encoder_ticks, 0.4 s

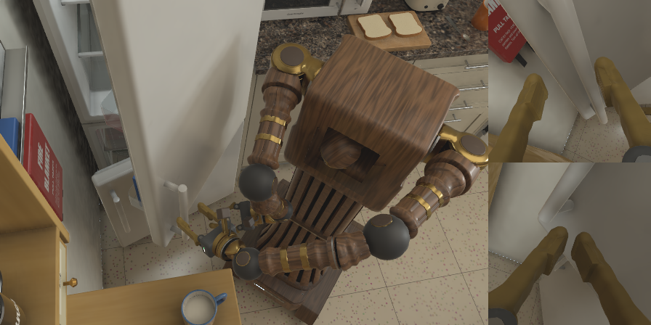R joints 83 -16 14 104 -112 -100 -7, 370 -243 804, 61 -76 -23, -68 -65 34, 7. L joints 101 -10 51 59 29 -43 68, 470 -245 1034, -23 -90 -37, -96 28 -7, 50. Torso joints 432. Camera 827 23 2087, -46 -20 -86, -53 84 9
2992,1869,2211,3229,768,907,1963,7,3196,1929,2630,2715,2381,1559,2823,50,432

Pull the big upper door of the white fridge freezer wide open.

2755,1872,2079,3038,745,880,1866,0,3183,1911,2637,2705,2391,1573,2830,50,433
